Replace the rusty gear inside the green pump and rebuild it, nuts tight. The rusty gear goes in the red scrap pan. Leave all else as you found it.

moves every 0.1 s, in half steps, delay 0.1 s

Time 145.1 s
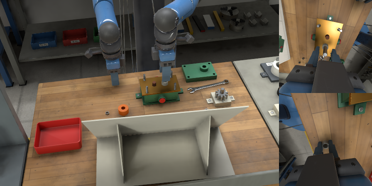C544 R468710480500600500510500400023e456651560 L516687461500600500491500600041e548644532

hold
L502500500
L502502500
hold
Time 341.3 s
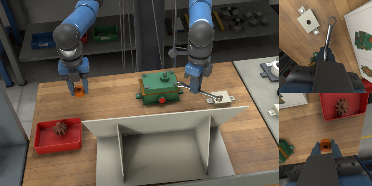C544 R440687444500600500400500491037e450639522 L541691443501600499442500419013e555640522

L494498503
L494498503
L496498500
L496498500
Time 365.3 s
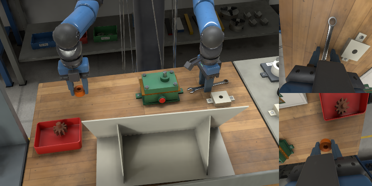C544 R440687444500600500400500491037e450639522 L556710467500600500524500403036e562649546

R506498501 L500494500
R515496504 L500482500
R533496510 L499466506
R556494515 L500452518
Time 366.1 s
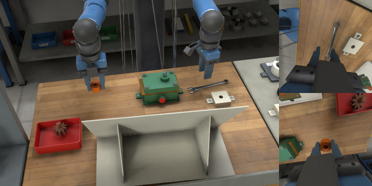C544 R460685448499600500400499491037e458642527 L556695477500600500524500403036e562651558

R598488525 L498460565
R597490523 L499474542
R597490523 L499486522
R597488523 L499496508
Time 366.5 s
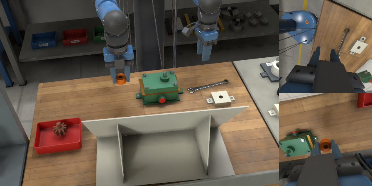C544 R479682453499600500400499491037e463642529 L556688489500600500524500403036e563651565

R597488523 L500500502
R600488524
R591490523
R581492521
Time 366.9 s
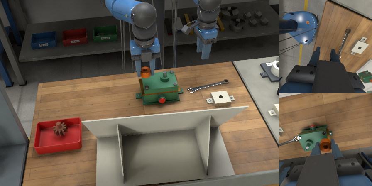C544 R504680458499600500400499491037e473641529 L556688490500600500524500403036e563651566

R562496515
R539498509
R521500506
hold
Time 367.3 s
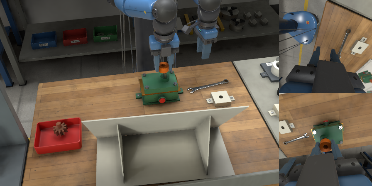C544 R515679461499600500400499491037e477639528 L556688490500600500524500403036e563651566

hold
hold
hold
hold
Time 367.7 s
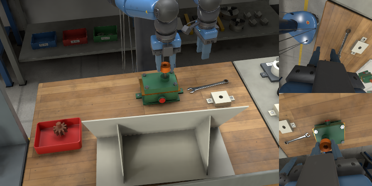C544 R516679461500600500400500491037e478639528 L556688490500600500524500403036e563651566

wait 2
R500506500
R500514500
R500522502
R500526502
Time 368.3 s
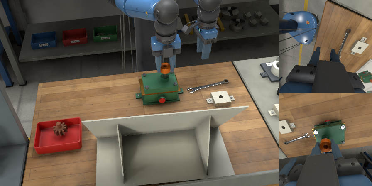C544 R516681461500600500400500491037e477640529 L556688490500600500524500403036e563651566

R500526500
R500520500
R500514500
R500508500
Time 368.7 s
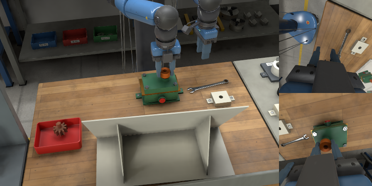C544 R516686461500600500400500491037e477640529 L556688490500600500524500403036e563651566

R500504500
hold
hold
R500502500500500500519
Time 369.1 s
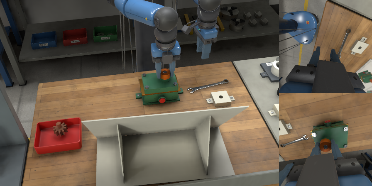C544 R516687461500600500400500491037e477640529 L556688490500600500524500403036e563651566

hold
hold
R500502500
hold
hold
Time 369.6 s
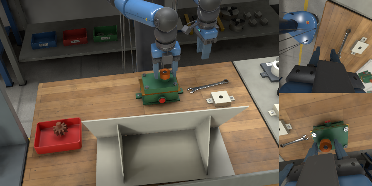C544 R516688461500600500400500491056e477640530 L556688490500600501524501403036e563651566

R500498500
R500488500
R500476500
R496460500
R490452503
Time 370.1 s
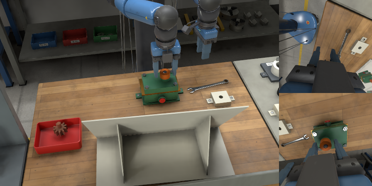C544 R516685461500600500400500491056e477640529 L556688490500600500524500403036e563651566

R468466506
R445488511
R421504513
R405512517
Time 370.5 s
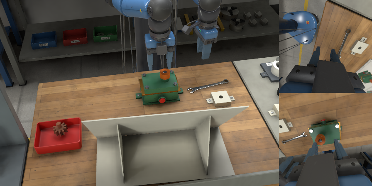C544 R507678463500600500400500490056e472643532 L556688490500600501524501403036e563651566

R397514518
R395514518
R395514518
R399514518
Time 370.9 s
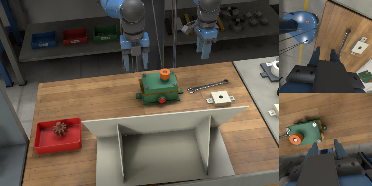C544 R485681467501600500400501491056e462647541 L556688490500600500524500403036e563651566

R407512515
R419510514
R443508509
R466504504
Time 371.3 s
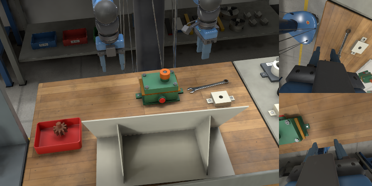C544 R467683470501600500400501491056e458649546 L556688490500600500524500403036e563651566

R486502504
hold
R500500500
hold
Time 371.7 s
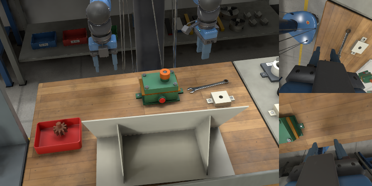C544 R463684471500600500400500491056e457649547 L556688490500600500524500403036e563651566

hold
hold
hold
hold
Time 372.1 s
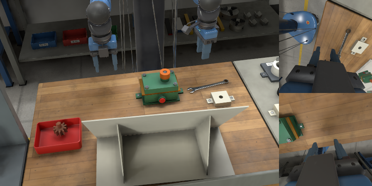C544 R462684471500600500400500491056e457649547 L556688490500600500524500403036e563651566

hold
hold
hold
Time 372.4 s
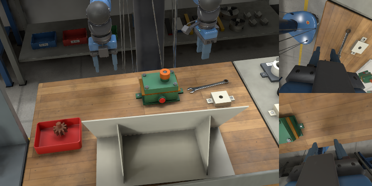C544 R463684471500600500400500491056e457649547 L556688490500600500524500403036e563651566

R500498500
done
